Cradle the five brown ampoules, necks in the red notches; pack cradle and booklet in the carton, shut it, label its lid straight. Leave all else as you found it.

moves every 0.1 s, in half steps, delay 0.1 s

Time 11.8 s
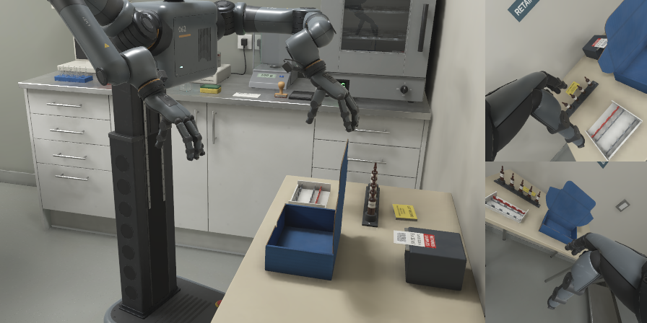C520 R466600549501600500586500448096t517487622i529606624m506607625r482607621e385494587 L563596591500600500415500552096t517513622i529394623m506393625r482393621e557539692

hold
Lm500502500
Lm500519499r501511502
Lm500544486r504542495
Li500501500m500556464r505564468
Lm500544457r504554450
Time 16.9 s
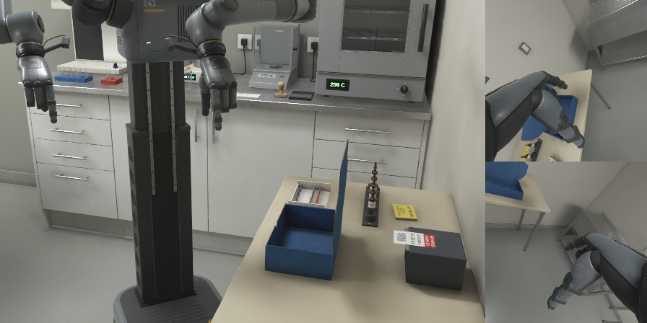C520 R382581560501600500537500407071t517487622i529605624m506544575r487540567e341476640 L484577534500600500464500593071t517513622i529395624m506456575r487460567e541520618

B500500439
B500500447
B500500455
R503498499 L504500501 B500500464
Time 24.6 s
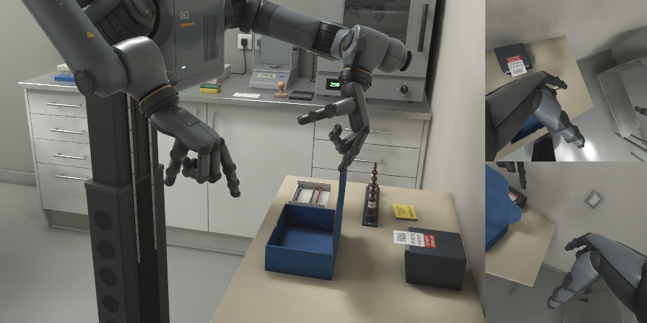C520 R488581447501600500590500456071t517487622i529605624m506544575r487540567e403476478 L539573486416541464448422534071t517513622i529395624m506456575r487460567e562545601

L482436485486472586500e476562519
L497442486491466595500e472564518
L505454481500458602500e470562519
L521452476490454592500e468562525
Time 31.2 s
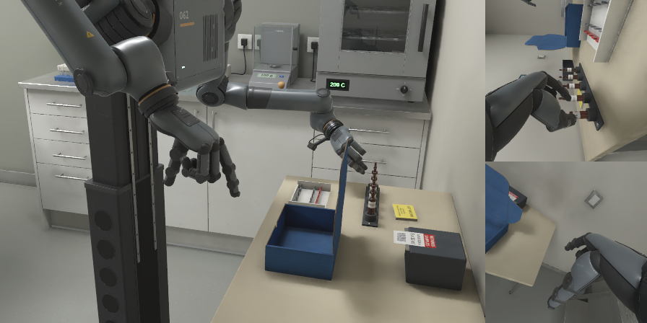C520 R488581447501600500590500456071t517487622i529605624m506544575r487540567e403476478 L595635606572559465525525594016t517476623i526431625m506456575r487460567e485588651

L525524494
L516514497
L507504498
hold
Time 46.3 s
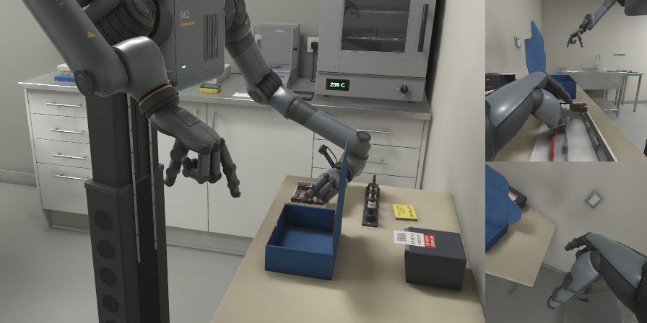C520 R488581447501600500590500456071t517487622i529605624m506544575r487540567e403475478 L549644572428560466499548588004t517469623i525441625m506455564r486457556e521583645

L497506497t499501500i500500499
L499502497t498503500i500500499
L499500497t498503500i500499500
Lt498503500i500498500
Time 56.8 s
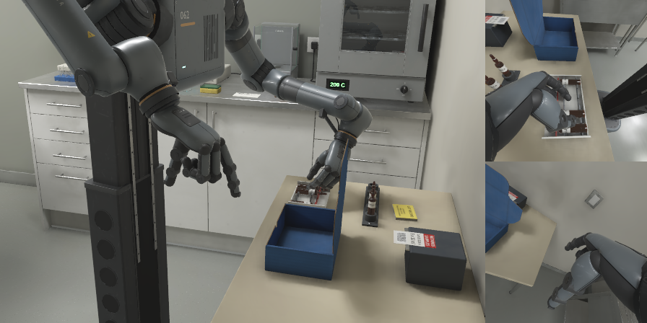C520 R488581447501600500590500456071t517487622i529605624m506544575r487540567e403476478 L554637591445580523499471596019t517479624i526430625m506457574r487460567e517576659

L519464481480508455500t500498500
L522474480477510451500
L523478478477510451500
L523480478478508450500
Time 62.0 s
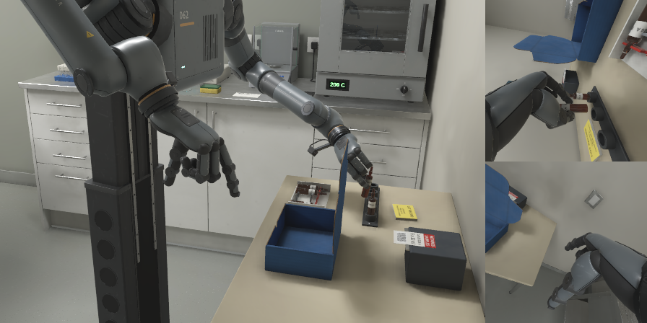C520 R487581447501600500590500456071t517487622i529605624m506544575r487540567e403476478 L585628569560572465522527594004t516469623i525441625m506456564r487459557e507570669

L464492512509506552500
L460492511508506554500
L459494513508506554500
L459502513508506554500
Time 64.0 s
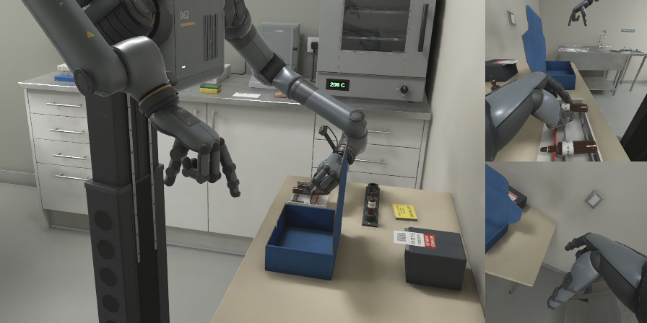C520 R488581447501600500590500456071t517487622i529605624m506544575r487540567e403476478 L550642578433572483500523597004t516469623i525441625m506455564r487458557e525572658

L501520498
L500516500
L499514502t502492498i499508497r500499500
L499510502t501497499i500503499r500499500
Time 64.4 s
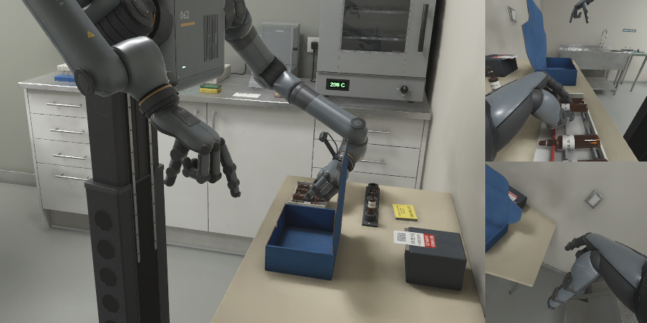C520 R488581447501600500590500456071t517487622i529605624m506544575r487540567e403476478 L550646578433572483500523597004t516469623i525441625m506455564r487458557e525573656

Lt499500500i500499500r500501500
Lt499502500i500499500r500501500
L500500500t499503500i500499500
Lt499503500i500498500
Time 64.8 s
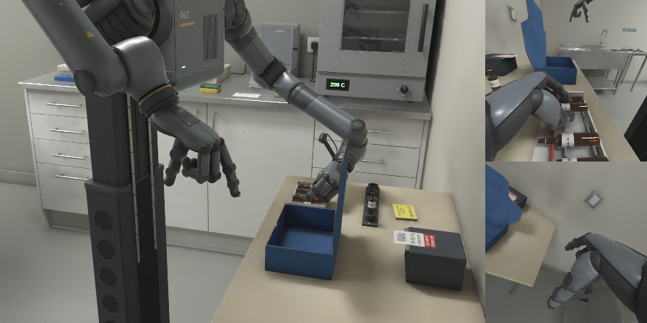C520 R488581447501600500590500456071t517487622i529605624m506544575r487540567e403476478 L550646578433572483500523597006t517470623i525439625m506455564r487458557e525574655

Lt499505500i500497500
Lt499505500
hold
Lt498505500i500498500
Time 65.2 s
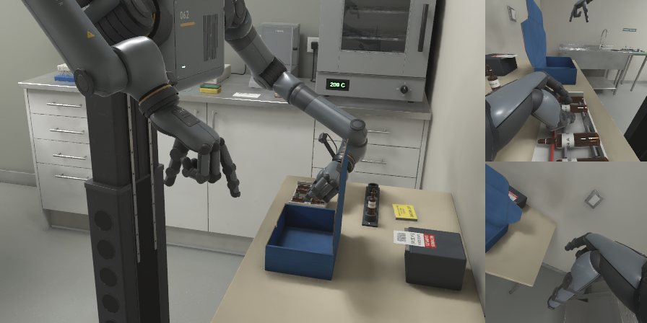C520 R488581447501600500590500456071t517487622i529605624m506544575r487540567e403476478 L550646578433572483500523597009t517473623i525437625m506455564r487458557e525574655

Li500498500
Li500497500
Lt498504501
Lt498504501
hold
L500500500
L500488500
L499472502t498508501i501492501m500501503r500500502e503484516
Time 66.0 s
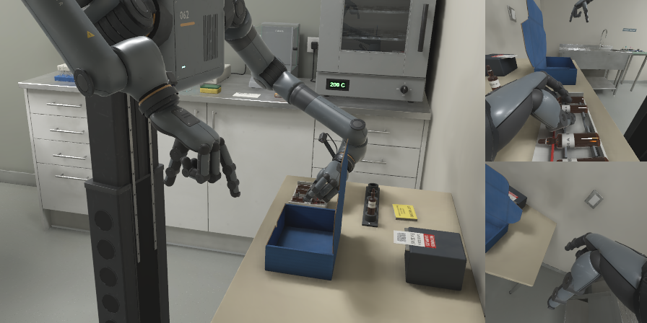C520 R488581447501600500590500456071t517487622i529605624m506544575r487540567e403476478 L550646578433572483500523597012t516475623i525436625m506455564r487458557e525574655

L502452501498500499500t500503500i500495500m500500506r500501505e503474527
L504440499496500492500t501499500i500497500m500500506r500500506
L512446491494498475500t502496500m500500506r500501506
L518458485490498458500m500500505r500501505
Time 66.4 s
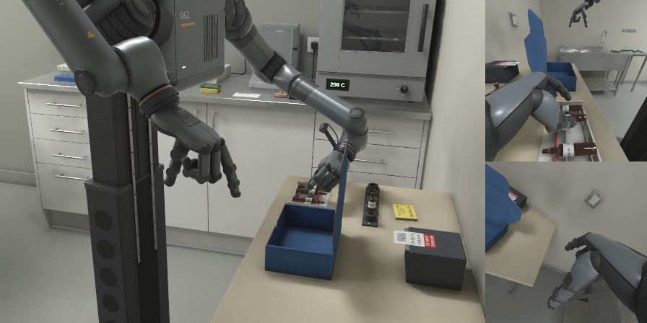C520 R488581447501600500590500456071t517487622i529605624m506544575r487540567e403476478 L551637578435574482501524597020t515480624i526430625m506456569r487459561e525569661

L522470480487498448500m500500504r500501504
L524476481487498447500m500500503
L524480481487498447500
L524480481485500446500
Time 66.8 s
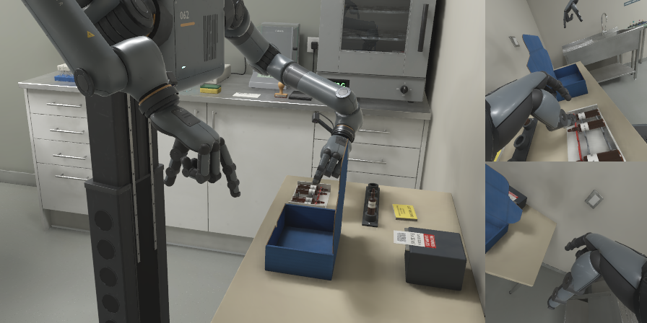C520 R488581447501600500590500456071t517487622i529605624m506544575r487540567e403476478 L557630575465590475509530595016t517476624i526431625m506456574r487460566e521564668

L522482480485500446500
L523486478487498447500
L525490479487498447500e475500510
L525498477487498447500e475508506
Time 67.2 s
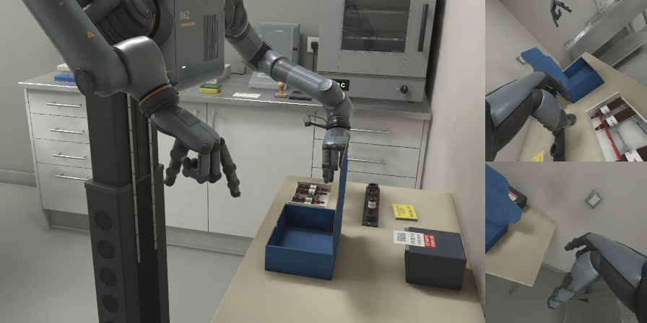C520 R488581447501600500590500456071t517487622i529605624m506544575r487540567e403476478 L563626570504594466521533592016t517476624i526431625m506456575r487460566e514563672

L527508478487498447500
L530516477487498447500
L530520477487498447500
L530520477487498448500
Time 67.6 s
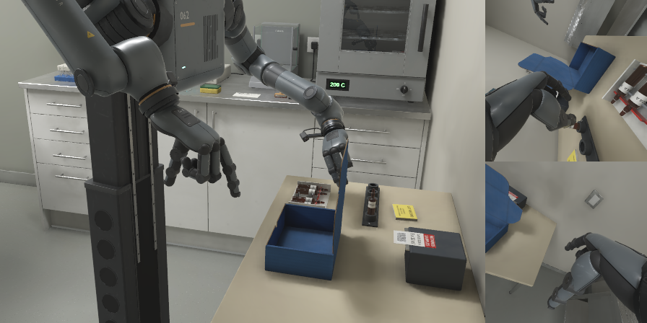C520 R488581447501600500590500456071t517487622i529605624m506544575r487540567e403476478 L571627565540581458533530590016t517476624i526431625m506456575r487460566e509567671

L524518481490498458500
L518514485494498470500
L509508493495500483500
L503502499498500493500
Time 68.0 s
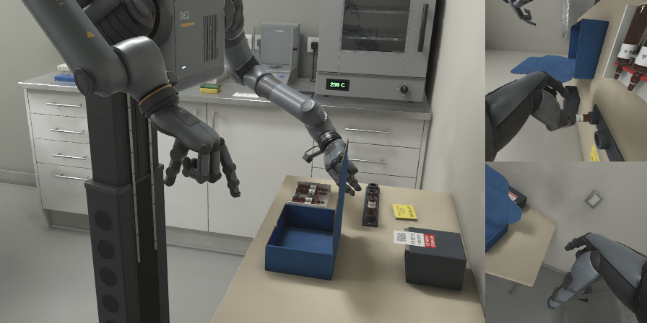C520 R488581447501600500590500456071t517487622i529605624m506544575r487540567e403476478 L577630560564561453540525588016t517476624i526431625m506456575r487460566e505573667

hold
hold
L515514493
L530530487499500502500
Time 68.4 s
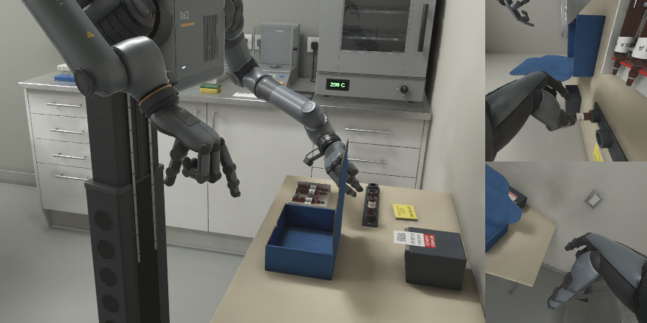C520 R488581447501600500590500456071t517487622i529605624m506544575r487540567e403476478 L578630560566559453541525588016t517476624i526431625m506456575r487460566e504574667

L533534484
L531530486
L526524488502500501500
L520516492
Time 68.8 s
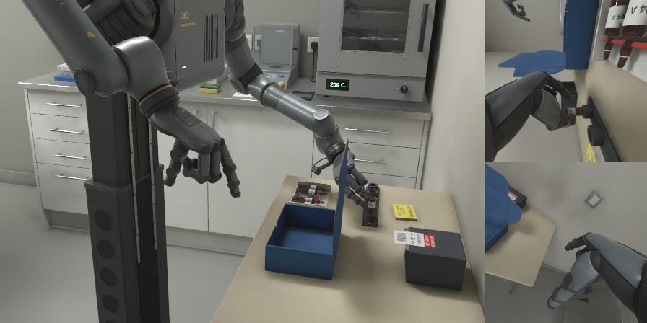C520 R488581447501600500590500456071t517487622i529605624m506544575r487540567e403476478 L584637557565559453541525588016t517476624i526431625m506456575r487460566e507579660

L510510497
L503504499
hold
Lt500497500i500503500
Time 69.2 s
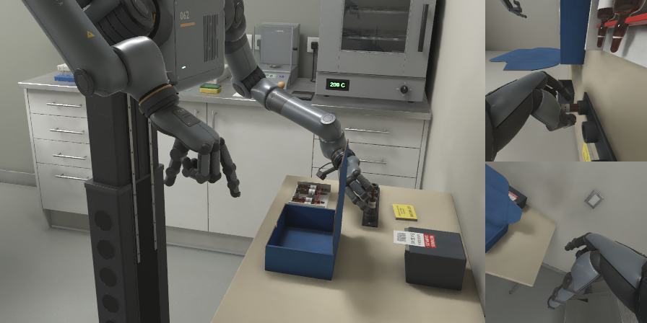C520 R488581447501600500590500456071t517487622i529605624m506544575r487540567e403476478 L587639556565560453541525588016t517476624i526431625m506456575r487460566e509581657

Lt500495500i499505500
Lt500495500i499506500
Lt500495500i499506500
Lt500495500i499506500
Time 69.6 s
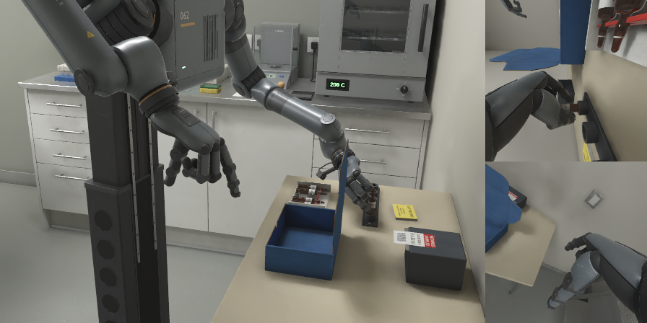C520 R488581447501600500590500456071t517487622i529605624m506544575r487540567e403476478 L587639556565560453540525588009t517472624i525436625m506456575r487460566e509581657

Lt500495500i499506500
Lt500495500i499506500
Lt501497499i500504498
Lt501493498i499508497m500500498r500500498
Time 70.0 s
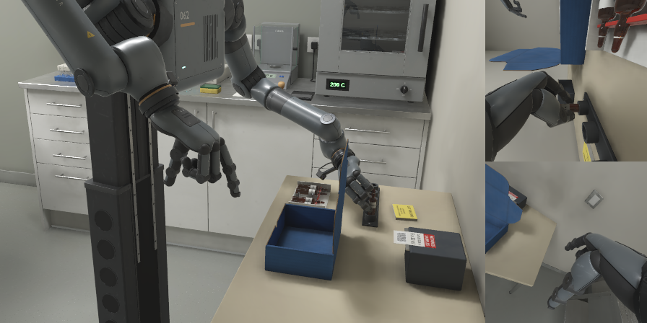C520 R488581447501600500590500456071t517487622i529605624m506544575r487540567e403476478 L587639556565560453540525588004t516469624i525440626m506456575r487460566e509581657

Lt502489496i499511495m500500497r500500497
Li499510496
Lt502488497i499511496m500500497r500500497
Lm500500497r500500497
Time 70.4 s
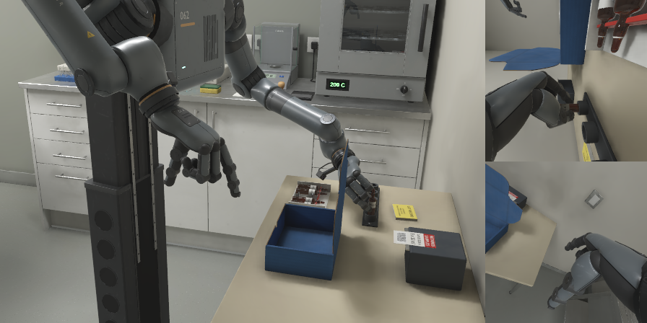C520 R488581447501600500590500456071t517487622i529605624m506544575r487540567e403476478 L587639556565560453540525588003t516468623i525441625m506456572r487460564e509581657

Lm500500497
Lm500500497r500500497
L500496500
L500482500m500500497r500499497
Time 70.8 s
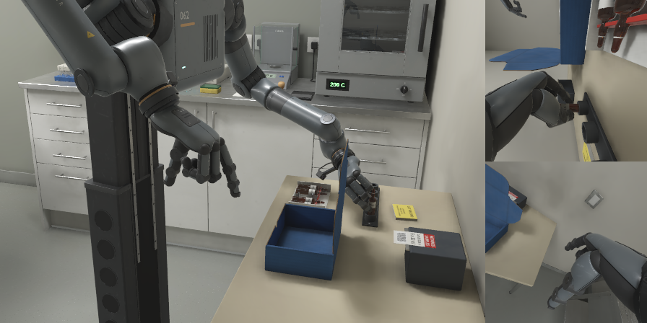C520 R488581447501600500590500456071t517487622i529605624m506544575r487540567e403476478 L587639556565560453540525588003t516468624i525440625m506456568r487460560e509581657

L499466502
L495454507502500507500m500500497r500499498
L488452510505498515500
L476464519511496529500
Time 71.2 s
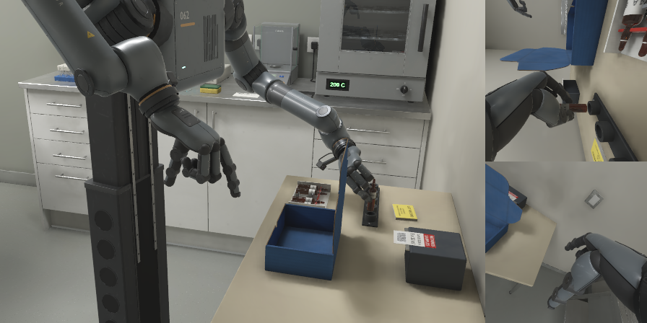C520 R488581447501600500590500456071t517487622i529605624m506544575r487540567e403476478 L586631557563563454539525588003t516468624i525440625m506456565r487459558e511577661

L469480527517494542500t503489497m500499498r500499499
L465488532520494550500
L465488532520494550500
L465490532520494550500
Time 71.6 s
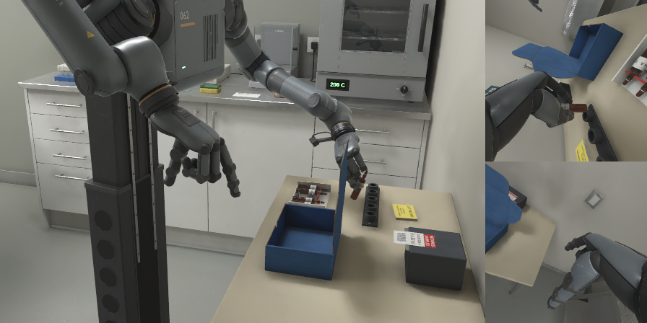C520 R488581447501600500590500456071t517487622i529605624m506544575r487540567e403476478 L578628563541584466528524593003t516468624i525440625m506455563r486458557e513569667

L467494533520494550500
L467502533520494550500
L465508532518494549500
L465514532518494549500
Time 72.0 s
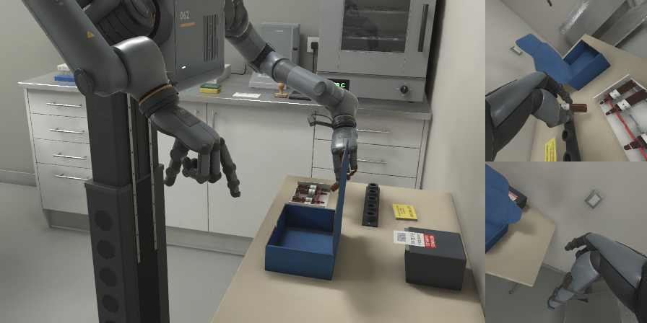C520 R488581447501600500590500456071t517487622i529605624m506544575r487540567e403476478 L569628571508598481516518597004t516468624i525440625m506455563r486458557e518564670

L467522533520494550500
L467528533520494550500
L467530533520494550500
L467530533520494550500
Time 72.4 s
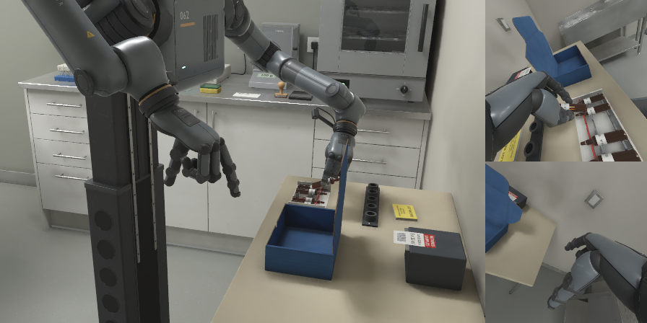C520 R488581447501600500590500456071t517487622i529605624m506544575r487540567e403476478 L560633578472596494506508599004t516468624i525440625m506455563r486458557e522562668

L468530531519494547500
L472526524516496538500
L481518519511496527500
L490510511505498515500
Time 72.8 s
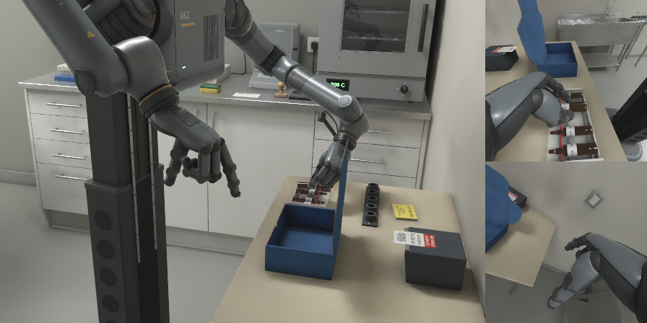C520 R488581447501600500590500456071t517487622i529605624m506544575r487540567e403476478 L553638585443582504502496600004t516468624i525440625m506455563r486458557e525565664

hold
L500500500
hold
L500502500
L500512500501498503500
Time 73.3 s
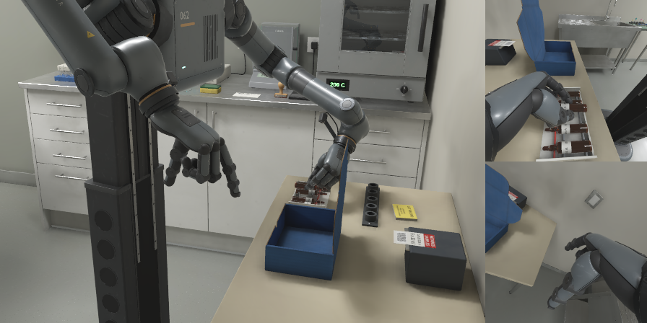C520 R488581447501600500590500456071t517487622i529605624m506544575r487540567e403476478 L552639585440580505502495600004t516468624i525440625m506455563r486458557e526566664

L502524501501496504500
L503524499501496504500
L500520500
L500518500
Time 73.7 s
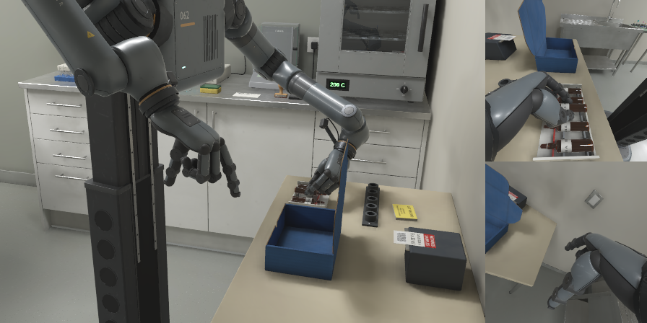C520 R488581447501600500590500456071t517487622i529605624m506544575r487540567e403476478 L552643585437578504499495600004t516468624i525440625m506455563r486458557e526568662

L500514500500500500500t503491498i499508498
L500508500t501497499i500503499
Lt499500500i500499500
Lt499501500i500499500
Lt499502500i500498500
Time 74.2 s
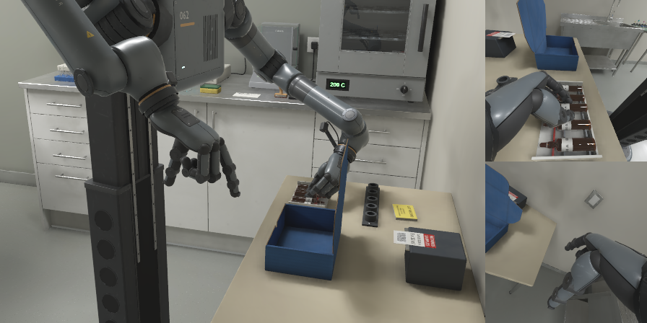C520 R488581447501600500590500456071t517487622i529605624m506544575r487540567e403476478 L552646585437578504499495600004t517468624i525440625m506455563r486458557e526569660

Lt499503500i500497500
Lt499506500i501494500
Lt499507500i501493500
Lt499508500
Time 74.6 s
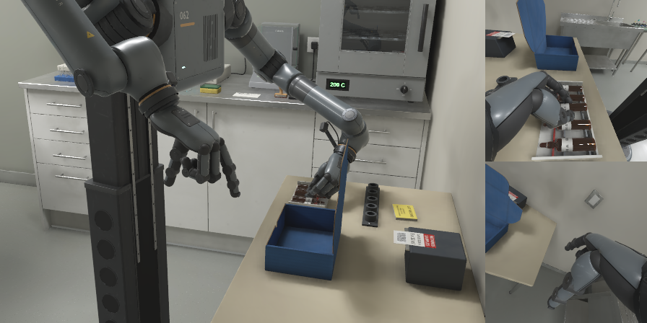C520 R488581447501600500590500456071t517487622i529605624m506544575r487540567e403476478 L552646585437578504499494600005t517469623i525439624m506455563r486458557e526569660

Lt498509500i501492501
Lt497510501i501491502
Li501490503
Lt496511502i501489503
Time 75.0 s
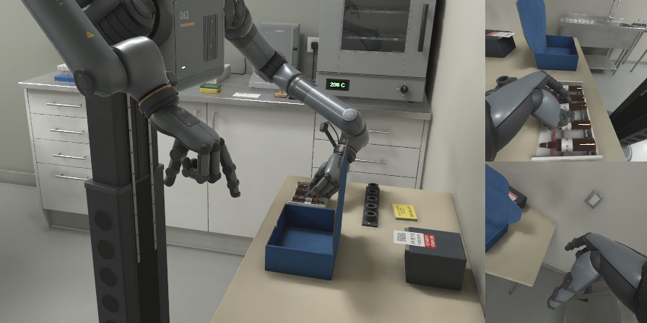C520 R488581447501600500590500456071t517487622i529605624m506544575r487540567e403476478 L552646585437578504499494600006t518469622i525439623m506455563r486458557e526569660

Lt496512502i501488503
L499502502t495513502i501487503
Lt495514502i501486503
Lt495515502i501485503
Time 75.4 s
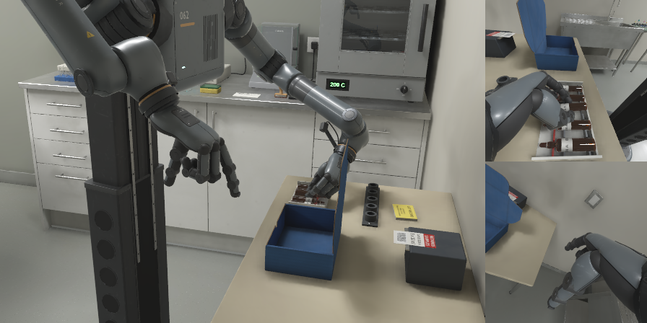C520 R488581447501600500590500456071t517487622i529605624m506544575r487540567e403476478 L552646585437578504499495600005t517469622i525439624m506455563r486458557e526569660

L499496502t495516502i502484503
L499488502t494517502i501483503
L500476500i502482503
L499468502t495518501i501484501m500501502r500501502
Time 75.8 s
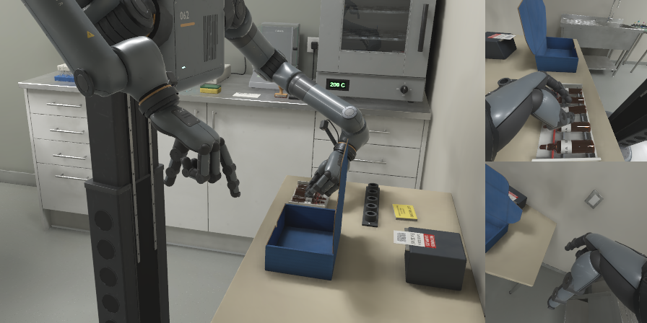C520 R488581447501600500590500456071t517487622i529605624m506544575r487540567e403476478 L552643585437577504499495600014t515475624i525433625m506455563r486458557e526568661

L499460502501496498500t498518499i501488499m500501507r500501505
L498458499503490497500t503506499i500495499m500501508r500502506
L496474501508476490500t505505499i501494499m500501507r500502506
L493490502512462483500t504506500i501492500m500500506r500501505
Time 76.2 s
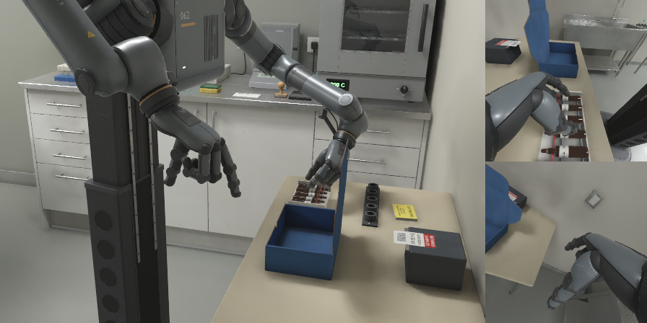C520 R488581447501600500590500456071t517487622i529605624m506544575r487540567e403476478 L552635585439579502493493600038t513492624i527418625m506456570r487459562e525564665

L491498501516454480500t502512500i501487500r500500504
L493500502514454478500t501512500i501487500
L494500500514454478500
L492500497514454479500
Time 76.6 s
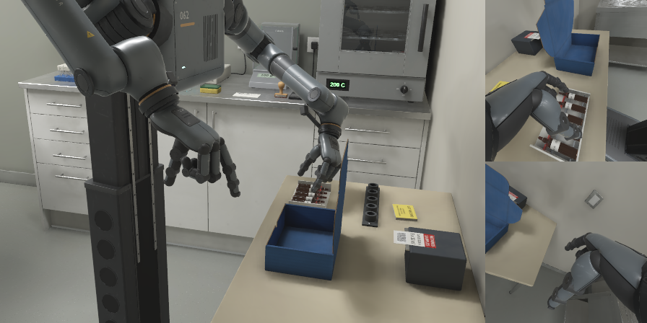C520 R488581447501600500590500456071t517487622i529605624m506544575r487540567e403476478 L551635585453588493459485590057t516504624i528404625m506456574r487460566e516556675

L489500496514456479500
L489500496514456479500
L491500497514454478500
L492502499516452478500
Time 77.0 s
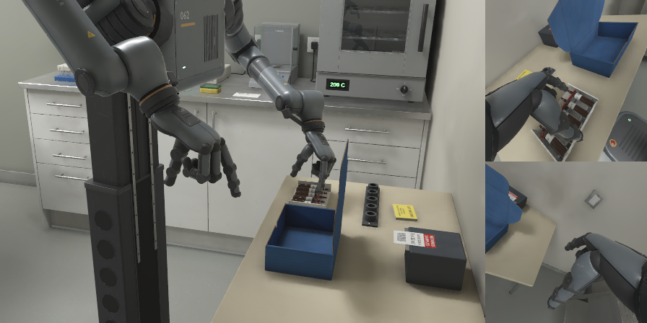C520 R488581447501600500590500456071t517487622i529605624m506544575r487540567e403476478 L550635584469595489430485569060t517505624i528402625m506456574r487460566e503558679

L492504499516452478500
L492504497516454478500
L493504495516454478500
L491504495516454480500
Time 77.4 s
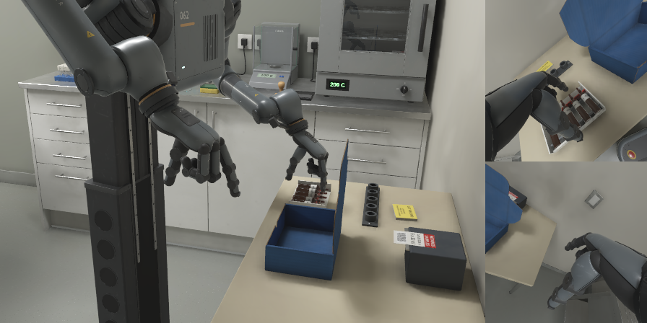C520 R488581447501600500590500456071t517487622i529605624m506544575r487540567e403476478 L549635584488599493408492539060t517505624i528402625m506456574r487460566e481572670

L492504497514462484500
L494502498510474489500
L498502499506488494500
L500502500503496499500
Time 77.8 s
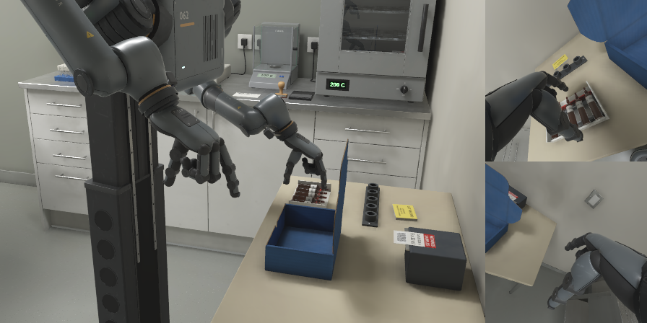C520 R488581447501600500590500456071t517487622i529605624m506544575r487540567e403476478 L548635583500600500401500515060t517505624i528402625m506456574r487460566e468580658

hold
L500502500
hold
hold
L502516505
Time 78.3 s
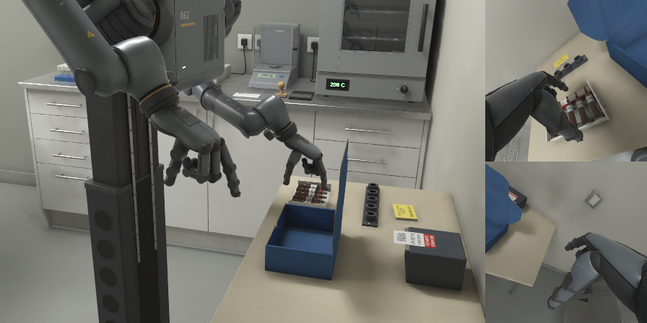C520 R488581447501600500590500456071t517487622i529605624m506544575r487540567e403476478 L549635584500600500401500514060t517505624i528402625m506456574r487460566e468580657

L506532508
L507536509
L506532508
L501528504
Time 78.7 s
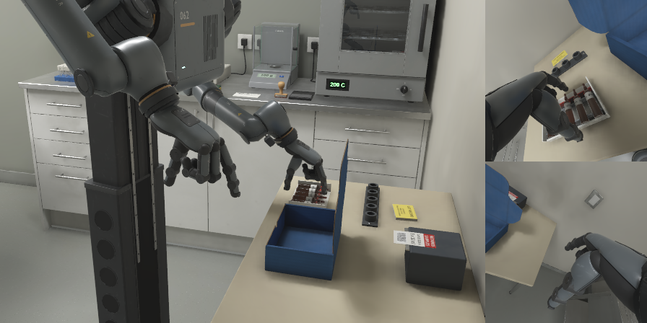C520 R488581447501600500590500456071t517487622i529605624m506544575r487540567e403476478 L549641585500600500401500514060t517505624i528402625m506456574r487460566e468580657

L499524502e504500499
L500520500e506500500
L500518500
L500512500
